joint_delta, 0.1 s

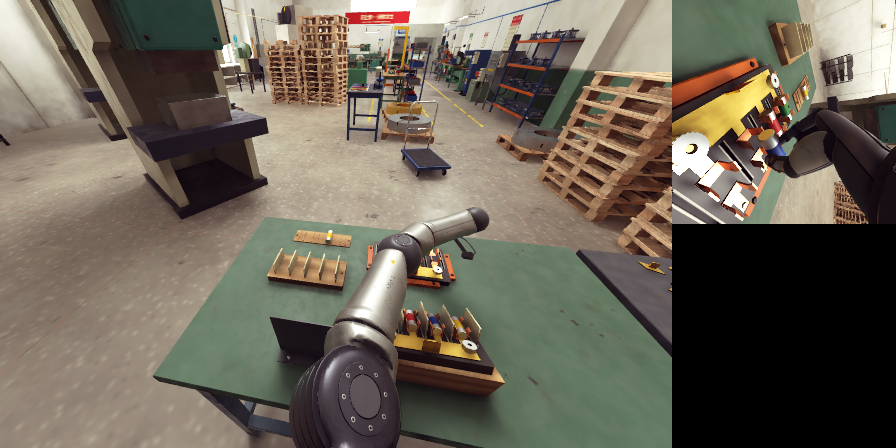R joints 115 101 -111 42 129 -103 -146, -123 -684 923, 0 -36 -93, 100 -2 1, 9, tips 12 23 104, 13 52 106, 6 38 53, -9 35 47. Torso joints 772. Base. Head -80 38. Camera 63 -88 1457, 14 -78 -62, -98 -17 0

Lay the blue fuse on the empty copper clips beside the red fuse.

R502500501500495504497491t501514496i503483494m500500500r500500501 B500500500
